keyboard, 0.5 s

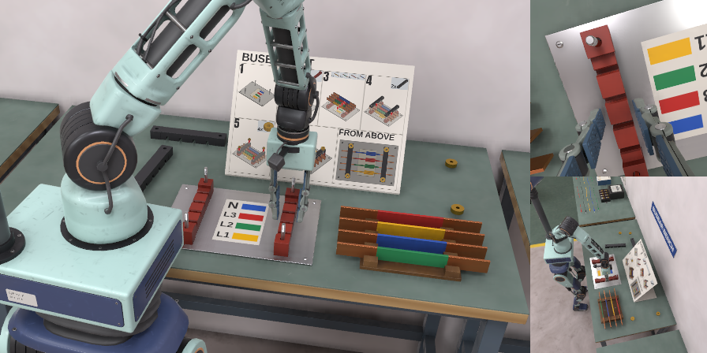R 76 811 1108, 0 100 0, -99 0 16, 40. Base. Camera 860, 2 55 84, 100 -3 0

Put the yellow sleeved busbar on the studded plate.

> d89 r42 s14 e33 x18
